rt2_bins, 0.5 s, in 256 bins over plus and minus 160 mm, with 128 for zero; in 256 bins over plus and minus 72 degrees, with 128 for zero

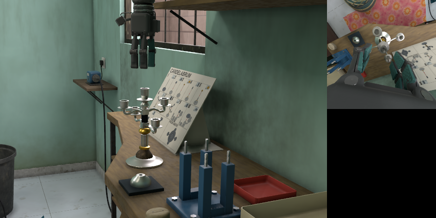R 746 52 1150, -1 -1 -100, 66 75 -1, 60. Camera 282 -1122 1259, 41 89 -20, 91 -41 1

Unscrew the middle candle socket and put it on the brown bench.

0 136 134 102 128 128 118 119
